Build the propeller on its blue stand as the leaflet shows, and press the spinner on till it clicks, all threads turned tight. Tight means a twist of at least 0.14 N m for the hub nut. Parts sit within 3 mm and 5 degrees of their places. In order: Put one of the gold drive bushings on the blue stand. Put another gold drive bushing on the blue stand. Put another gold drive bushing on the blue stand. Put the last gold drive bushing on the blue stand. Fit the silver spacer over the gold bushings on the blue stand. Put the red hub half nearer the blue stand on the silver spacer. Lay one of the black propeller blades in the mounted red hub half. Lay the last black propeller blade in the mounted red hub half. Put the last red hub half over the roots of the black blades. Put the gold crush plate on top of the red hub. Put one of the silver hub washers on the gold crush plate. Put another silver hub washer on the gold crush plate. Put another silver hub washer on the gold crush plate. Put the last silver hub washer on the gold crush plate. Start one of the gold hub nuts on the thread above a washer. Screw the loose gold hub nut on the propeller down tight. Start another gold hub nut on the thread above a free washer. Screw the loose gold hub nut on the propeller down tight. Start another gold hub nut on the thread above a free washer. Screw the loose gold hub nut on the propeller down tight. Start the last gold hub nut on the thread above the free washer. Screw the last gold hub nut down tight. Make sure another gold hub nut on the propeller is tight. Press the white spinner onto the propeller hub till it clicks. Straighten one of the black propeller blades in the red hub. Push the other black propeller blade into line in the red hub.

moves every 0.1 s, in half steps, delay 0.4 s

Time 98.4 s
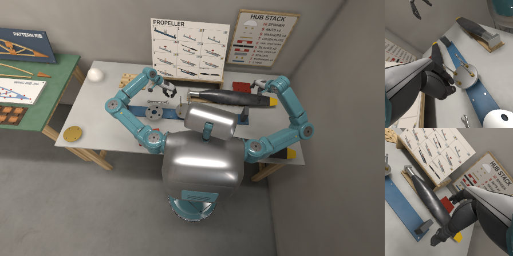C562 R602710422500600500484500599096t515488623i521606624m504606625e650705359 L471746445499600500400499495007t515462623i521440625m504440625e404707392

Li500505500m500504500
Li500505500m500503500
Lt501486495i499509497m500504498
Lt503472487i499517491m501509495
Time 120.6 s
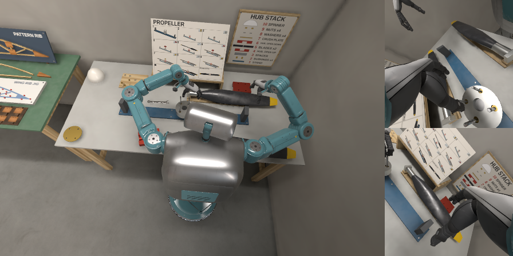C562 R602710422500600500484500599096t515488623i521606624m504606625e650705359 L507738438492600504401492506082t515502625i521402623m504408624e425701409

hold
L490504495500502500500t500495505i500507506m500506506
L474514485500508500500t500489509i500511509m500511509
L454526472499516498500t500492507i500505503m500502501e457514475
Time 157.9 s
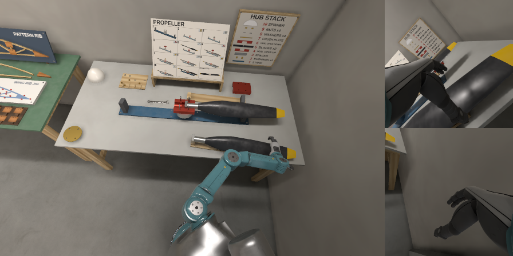C562 R671716167500600500586500551074t515503625i521591626m504591625e610694100 L635768358505596529483529406096t515520618i521386619m504386621e555719322

hold
hold
hold
L500514500
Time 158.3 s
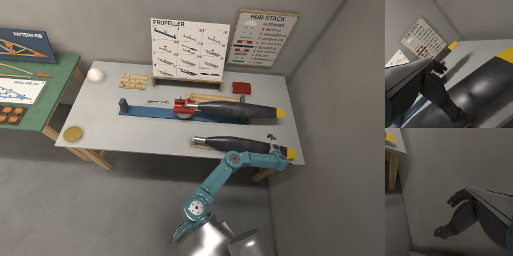C562 R671716167500600500586500551074t515502625i521591626m504591625e610694100 L635769361505595530484530406096t515520618i521386619m504386621e556720320

L500530500e504508493
L501544502e507514489
L501548502
L498550501
L500542500
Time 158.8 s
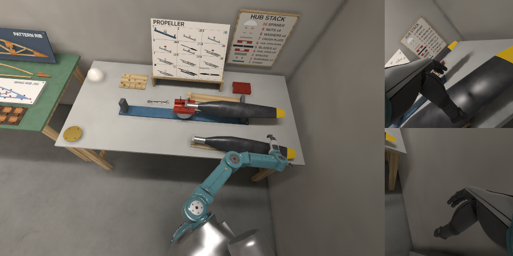C562 R671716167500600500586500551074t515502625i521591626m504591625e610694100 L635771361505595530485531406096t515520618i521386619m504386621e556720320

L500532500
L500522500
L499514498
hold
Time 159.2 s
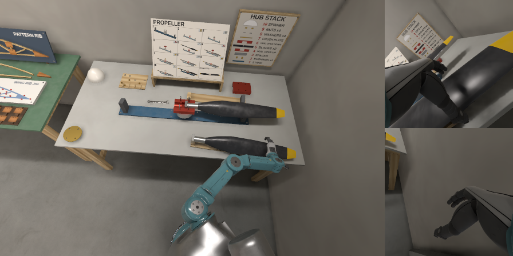C562 R671716167500600500586500551074t515502625i521591626m504591625e610694100 L635780362505595530484531406096t515520618i521386619m504386621e557725318

hold
hold
hold
hold
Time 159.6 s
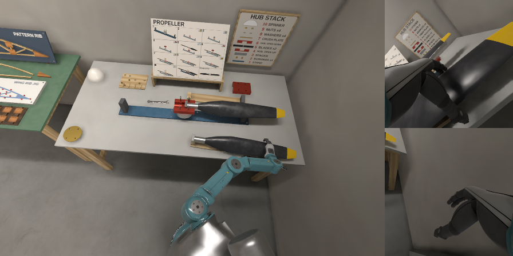C562 R671716167500600500586500551074t515502625i521591626m504591625e610694100 L635786361505595530485531406096t515520618i521386619m504386621e558727316

L501498502
hold
L501500502
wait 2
Lt500498501i500502501m500502501
Lt500496503i500504503m500504503
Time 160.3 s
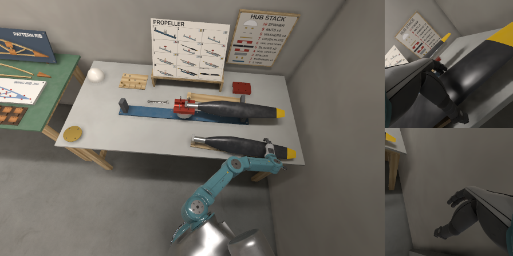C562 R671716167500600500586500551074t515502625i521591626m504591625e610694100 L635786362505595530485531406096t515520618i521386619m504386621e558727316

Lm500504503
Lt500495503i500505503m500505503
Lt500494503i500507503m500506502
Lt500493503i500506503m500506502
Lt500494502i500505502m500505501
Lt500499500m500506500
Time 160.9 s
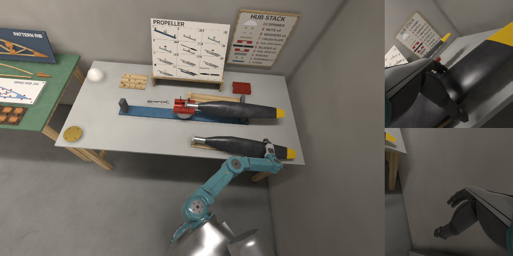C562 R671716167500600500586500551074t515502625i521591626m504591625e610694100 L635786362505595530485531406096t515518621i521389622m504389623e558727316

Li500499500
Lm500505500
Lm500505500
Lt500487503i500504501m500502500
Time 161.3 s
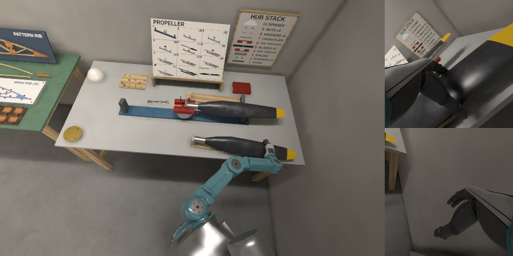C562 R671716167500600500586500551074t515502625i521591626m504591625e610694100 L635786362505595530484531406096t515513623i521395624m504396625e558727316

Lt501471505i499514504m500506501
Lt501457503i499522504m500511500
Lt501454502i499525504m500514500
Li499525504
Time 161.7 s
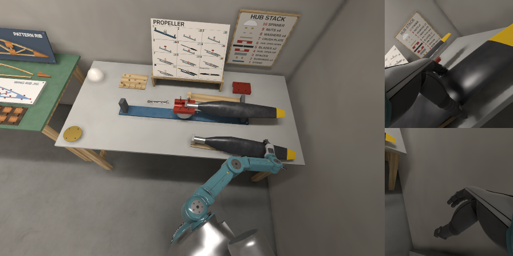C562 R671716167500600500586500551074t515502625i521591626m504591625e610694100 L635786362505595530485531406096t515514622i521395625m504401625e558727316

hold
L499500502501500502500
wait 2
L501486502501500496500
L501468502500500492500
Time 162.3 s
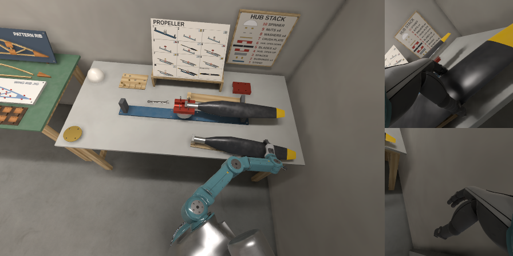C562 R671716167500600500586500551074t515502625i521591626m504591625e610694100 L635786361505595530484530406096t515510623i521397625m504401625e558727316

L500448500499500490500
L498438492498502488500
L493438469498508488500e465472538
L486446446499514490500e458472540
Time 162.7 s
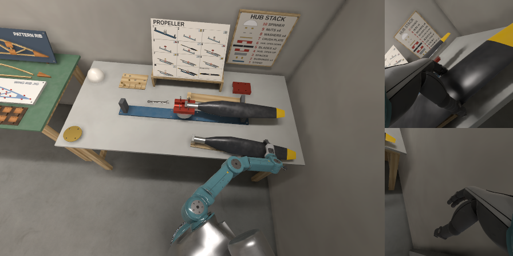C562 R671716167500600500586500551074t515502625i521591626m504591625e610694100 L635785362505595529484530406096t515510623i521397625m504401625e558727316

L477460425500518494500e458484534
L473470416501520496500e460494527
L470480413499520496500e465494523
L465486412499520498500e470496517
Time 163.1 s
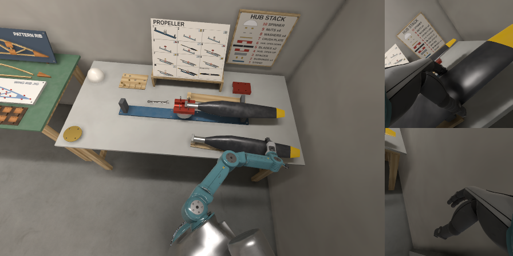C562 R671716167500600500586500552074t515502625i521591626m504591625e610694100 L635776361513595528486530406096t514510623i521397625m504401625e551723323

L461492413500522500500e473500514
L459496414501522502500e476500511
L456498415501522502500e480502510
L454496418500522500500e481502508
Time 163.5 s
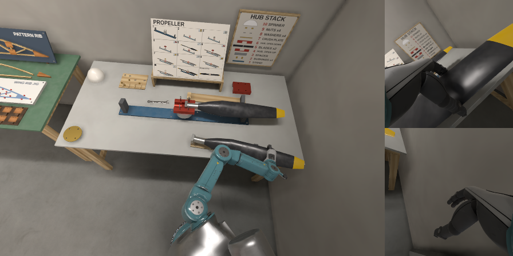C562 R671716167500600500586500551074t515502625i521591626m504591625e610694100 L630768342522594525473530408096t515510623i521397625m504401625e543720330

L449496419500522500500e481504508
L447496422500522500500e485504505
L446498424499522502500e487506504
L447496428501520502500e490506503
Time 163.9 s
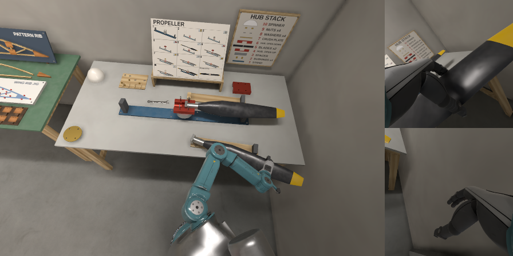C562 R671716167500600500586500551074t515502625i521591626m504591625e610694100 L623768326526594522461530413096t515510623i521397625m504401625e537721332

L454496443501516502500t500457501e494506500
L467496460500512500500e496504499
L483498478
hold
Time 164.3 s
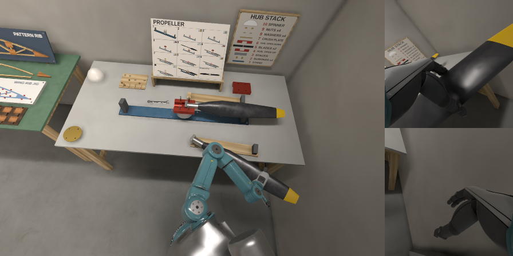C562 R671716167500600500586500551074t515502625i521591626m504591625e610694100 L611768307529594516446530422096t515510623i521397625m504401625e534722333

hold
hold
L499494498
hold
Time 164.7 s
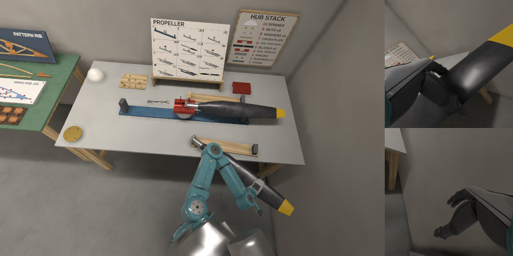C562 R671716167500600500586500552074t515502625i521591626m504591625e610694100 L603768298530594514439530427096t515510623i521397625m504401625e532723333

hold
L502496499502502499500 B500500502
L506496500 B499499503
L509496502500502500500 B497498504
L508494500500504500500 B496498505
L510494499 B496498507
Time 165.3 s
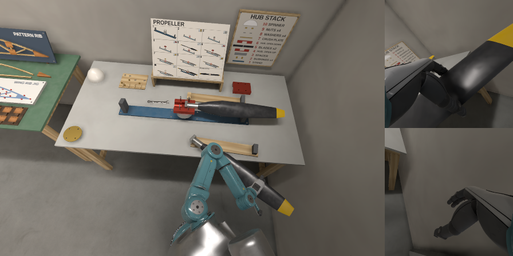C562 R671716167500600500586500552074t515502625i521591626m504591625e610694100 L603768298530594513439530427096t515510623i521397625m504401625e533723333

L515496502502504499500 B496497509
L520496502502504501500 B495496510
L520494502502506499500t499457501i500526504m501515500 B494495511
L520494502500506500500 B493495512
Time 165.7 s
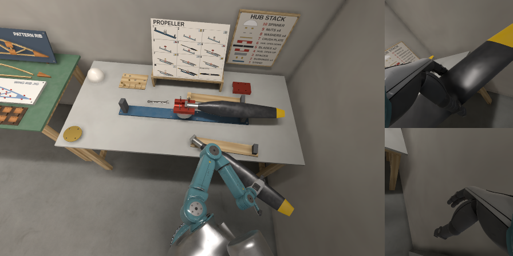C562 R671716168500600500585500553074t515502625i521591626m504591625e611694100 L603768298530594513439530427096t515510623i521397625m503401625e531723332

L524496503500506500500e508490500 B492495513
L528496502502508499500e510490499 B491494514
L528494502502508499500e510492499 B491494516
L530494501502508499500e510494497 B491494517
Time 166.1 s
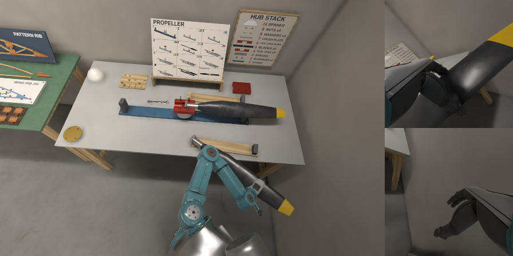C562 R671716170500600500583500556074t515502625i521591626m504591625e614694100 L603768298530594514439530427096t515510623i521397625m503401625e527723329

L532496503502508499500e511494497 B490493518
L533496505500510500500e511494497 B489492519
L535494504500510500500e512494498 B489492519
L537494504502510499500e516494497 B489492520
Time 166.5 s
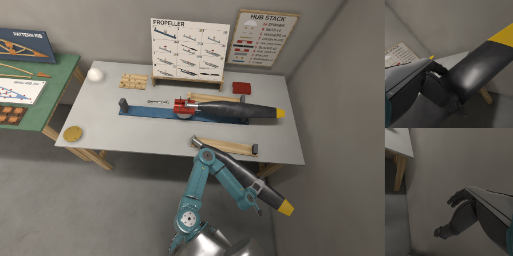C562 R671716172500600500581500559074t515502625i521591626m504591625e617694099 L603768298530594514439530427096t515510623i521397625m504401625e522722325

L539494505502510499500e517494495 B488492521
L539494503502510499500e517494495 B488492522
L539494503501510498500e519494494 B488491522
L541496504502512499500e520494496 B487491523
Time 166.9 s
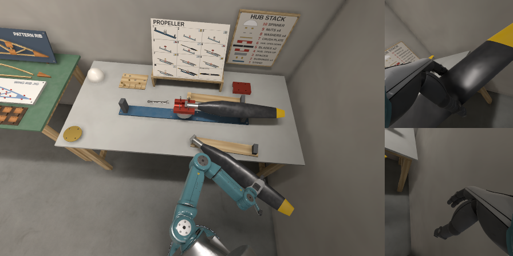C562 R671716175500600500577500564074t515502625i521591626m504591625e621694099 L604768298530595513439530427096t515510623i521397625m504401625e516721318

L543496506502512499500e521494494 B487491523
L541492504502512499500t498458501i500526504e523494493 B487490524
L541494504500512500500e523494493 B486490524
L543496506500512500500e525496492 B486491524
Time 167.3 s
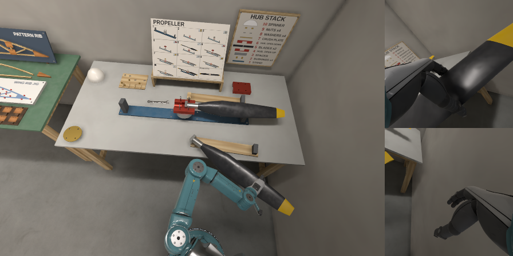C562 R671716179500600500572500569074t515502625i521591626m504591625e626694100 L604768298530594514439530427096t515510623i521397625m504401625e511720310

L543494506501512498500e527496492 B486491524
L541494504501512498500e529494493 B487490524
L541496504502510499500 B487490524
L543494506502510499500 B487491524
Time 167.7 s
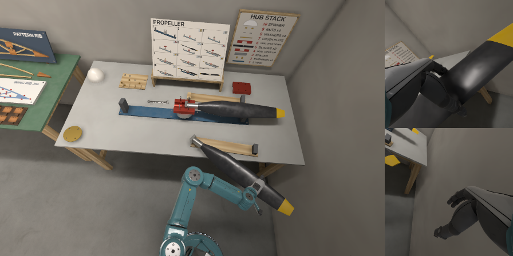C562 R670716182500600500567500574074t515502625i521591626m504591625e631694100 L604768299529595513438529427096t515510623i521397625m504401625e506719300

L543492506502512499500 B486491523
L541494504502512499500 B487491523
L540496502502510499500 B487491523
L541496504502510499500 B487491522
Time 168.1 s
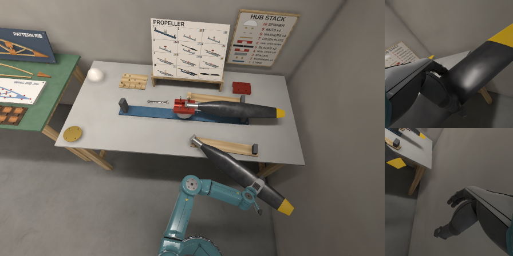C562 R669716186500600500561500579074t515502625i521591626m504591625e636694101 L604768299530595513439530426096t515510623i521397625m504401625e503719290

L539494505502512499500 B488491522
L537492504502512499500 B488491521
L535494506502510499500 B489492520
L535496504502510499500e534492490 B489493519
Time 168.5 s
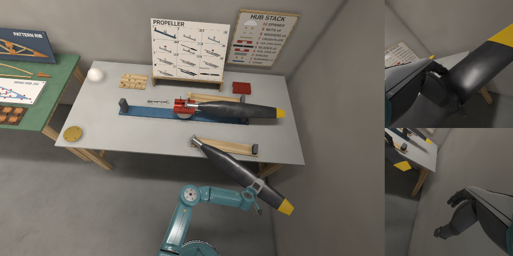C562 R668716190500600500555500583074t515502625i521591626m504591625e641694103 L604768299530595514439530426096t515510623i521397625m504401625e501718279

L533494505502510499500e534490490 B489493519
L530494503502508499500e532494488 B490493518
L530496501502508499500e530498489 B491493517
L528498502502508499500e526498490 B491494515
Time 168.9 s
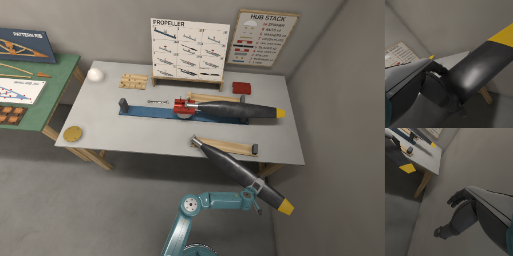C562 R667716193500600500550500587074t515502625i521591626m504591625e646694104 L604768299530594514439530427096t515510623i521397625m504401625e502718269

L526496503502508499500 B492494514
L523492501502508499500 B493495513
L521494502 B493495513
L520494502502506499500 B493496511
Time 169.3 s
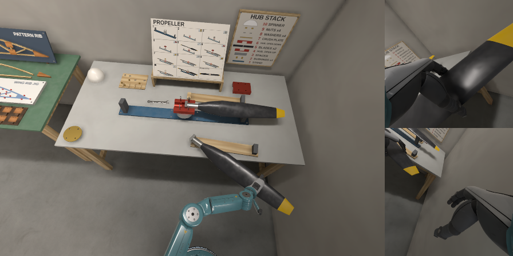C562 R665716195500600500545500589074t515502625i521591626m504591625e649694106 L603768299530594514439530427096t515510623i521397625m504401625e503717260

L517494501502506499500 B494496509
L513496502502506499500 B496497508
L513496500t497458501 B497497507
L511496501501504502500 B497498506
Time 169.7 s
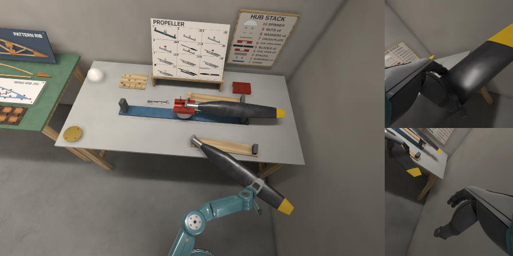C562 R664716197500600500542500591074t515502625i521591626m504591625e652694107 L603768299530594514439530426096t515510623i521397625m504401625e505717252

L506494500 B497498504
L502494499 B498499503
L502494499
L500496500502502499500
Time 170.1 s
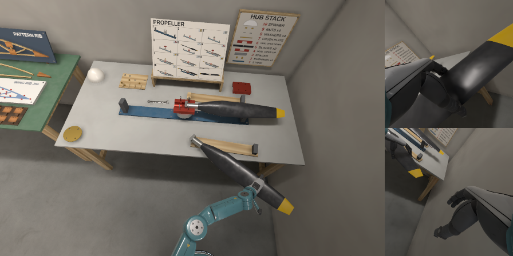C562 R664716198500600500539500592074t515502625i521591626m504591625e654694108 L604768299530594514439530427096t515510623i521397625m504401625e507717248

hold
hold
L483496484502508499500
L465496467502512499500
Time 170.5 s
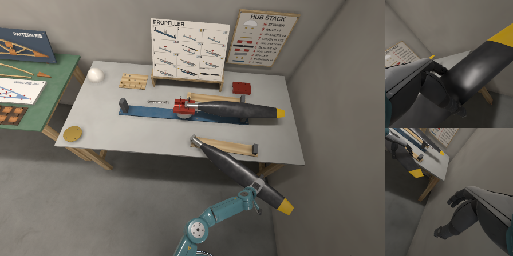C562 R663716198500600500538500592074t515502625i521591626m504591625e655694108 L603768299530595514439530426096t514510623i521397625m504401625e508717245

L445494450500518500500
L431494439501522502500
L424494435501524502500e397490525
L420496436500526500500e399488518
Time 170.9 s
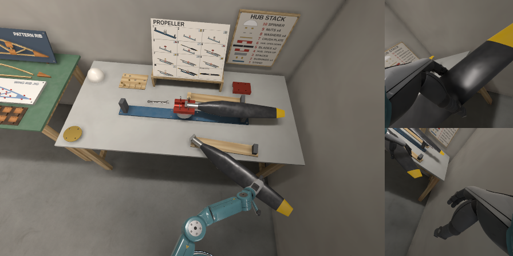C562 R664716198500600500538500592074t515502625i521591626m504591625e654694108 L601768297530594513437530428096t514510623i521397625m504401625e506717247

L418496441500526500500e401486511
L414496444500526500500e405484504
L414494449500526500500e407476497
L410494452501526502500e410472492
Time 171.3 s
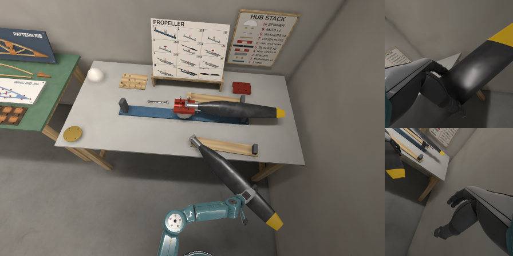C562 R663716198500600500538500592074t515502625i521591626m504591625e654694108 L589768286532594510429530437096t514510623i521397625m504401625e485717253

L409496456499526502500e412466487
L408496459498526501500e417456481
L405494464500526500500t498459502e422444476
L407496468500524500500e438426475
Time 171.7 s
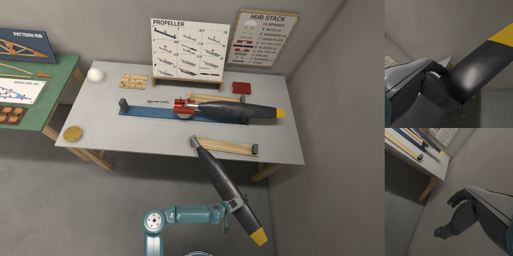C562 R663716198500600500538500592074t515502625i521591626m504591625e654694108 L571768274533594505419531450096t514510623i521397625m504401625e464715254

L424496477500520500500e467418481
L443496484500516500500e492406486
L451494490502514499500e516406491
L452494492502512501500e511420486
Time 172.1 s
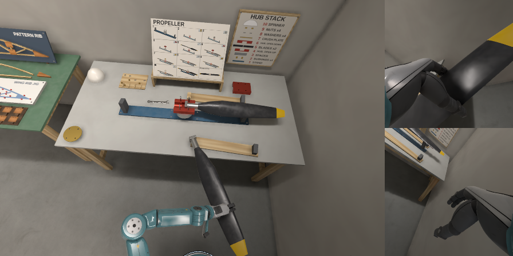C562 R663716198500600500538500592074t515502625i521591626m504591625e654694108 L551768265533594498411530465096t514510623i521397625m504401625e446707250

L455496489499512502500e493456485
L458496492498512501500e472492483
L458496492500512500500e465504481
L458496494501512502500e465510481
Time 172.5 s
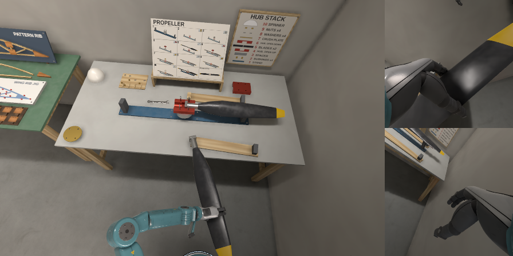C562 R663716198500600500538500592074t515502625i521591626m504591625e654694108 L537768262534594495408531475096t514511623i521398625m504402626e441691246

L454494493501514502500t500458502i500524504e460512477
L431494494502518501500e445516464
L409496496502522499500e434524453
L400498501502524499500e432536449
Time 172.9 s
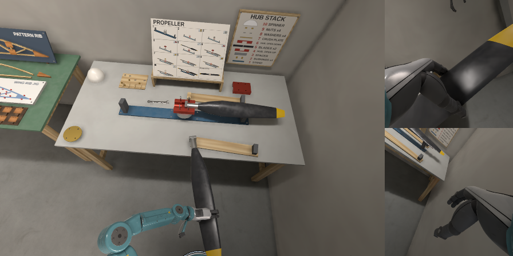C562 R663716198500600500538500592074t515502625i521591626m504591625e654694108 L528768259533594492407531482096t514511623i521398625m504402626e436688242

L401496503500524500500e442540453
Re501500502 L400496507501524502500e453542456
L402496513502524501500e465538460
L403496519502524499500e477532472
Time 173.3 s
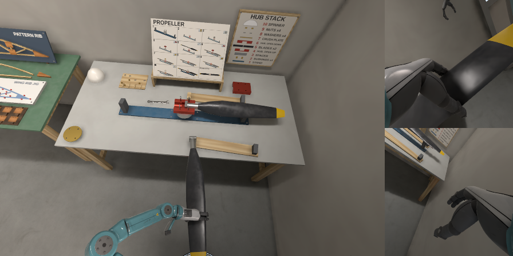C562 R663716198500600500538500592074t515502625i521591626m504591625e655694108 L511768258531594487405531495096t514511623i521398625m504402626e424692235

L404496523500524500500e489528485
L406496526500524500500e500522500
L414496526502522499500e507510510
L434494522502518499500e511504515
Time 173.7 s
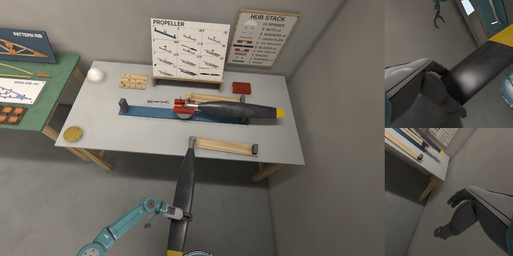C562 R663716198500600500538500592074t515502625i521591626m504591625e655694108 L489768260528595483405530512096t514511623i522398625m504402626e413701225

L455494518502512499500
L480494510
Lt501458502m499513500
L502494501500502500500
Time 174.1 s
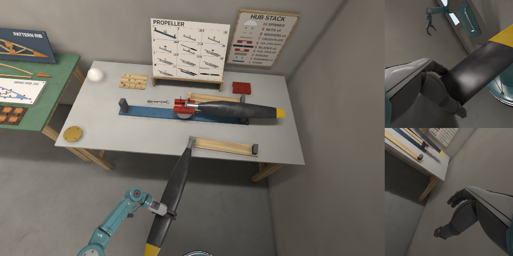C562 R663716198500600500538500592074t515502625i521591626m504591625e654694108 L469768264524595478408530526096t514511623i522398625m504402626e412705223

hold
hold
L500496500501500498500
hold
